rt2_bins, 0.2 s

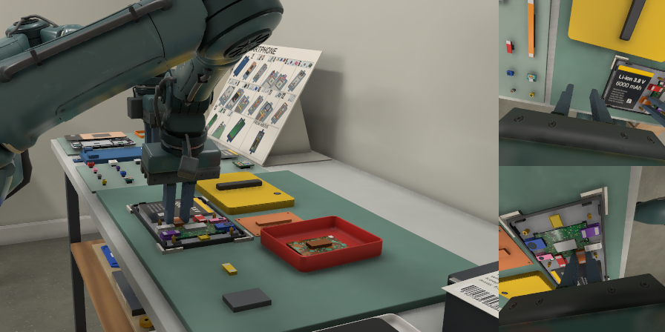R 380 53 35, 0 26 -97, -100 0 0, 14. L 399 241 84, 0 0 -100, 0 -100 0, 32. Base. Camera 118 -780 341, 41 88 -25, 91 -42 2

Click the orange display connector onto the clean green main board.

0 128 128 120 128 128 128 254 128 128 128 128 128 128 181 128 128 128
